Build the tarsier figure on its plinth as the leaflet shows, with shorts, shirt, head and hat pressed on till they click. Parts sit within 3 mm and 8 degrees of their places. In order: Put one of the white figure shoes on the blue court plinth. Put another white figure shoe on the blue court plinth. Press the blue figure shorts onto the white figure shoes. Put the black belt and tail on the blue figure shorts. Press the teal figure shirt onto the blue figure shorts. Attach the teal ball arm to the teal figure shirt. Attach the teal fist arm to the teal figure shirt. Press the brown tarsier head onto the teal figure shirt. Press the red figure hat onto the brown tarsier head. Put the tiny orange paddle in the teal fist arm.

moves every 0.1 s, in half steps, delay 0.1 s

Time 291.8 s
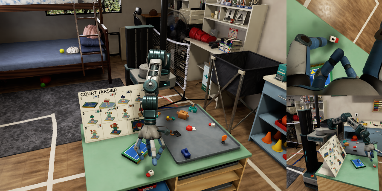C528 R509690446499591459401493487054t500463658i625500637m500537657r517500633e520596535

Rr504500495
Rr504500495
hold
Rr502500497
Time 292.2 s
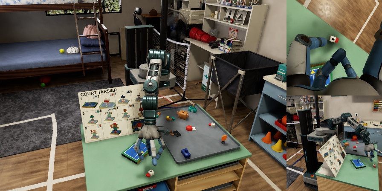C528 R509690446499591459401493487054t500463658i625500637m500537657r522500627e520596535

Rr501500498
Rr500500498
Rr500500498
Rr500500498
Rr501500498
Rr501500497
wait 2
Rr500500498
Rr500500498
Rr500500498
Rr501500498
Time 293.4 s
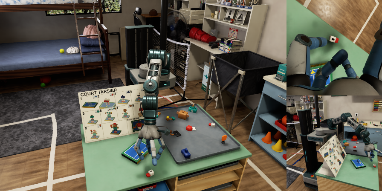C528 R509690446499591459401493487054t500463658i625500637m500537657r524500619e520596535

Rr501500497
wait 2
Rr500500498
Rr500500498
Rr500500498
Rr500500498
Rr500500498
Rr500500498
Rr500500498
Rr500500498
Rr500500498
Rr500500498
R500502498r500500498
R500514488506500497500r500500498
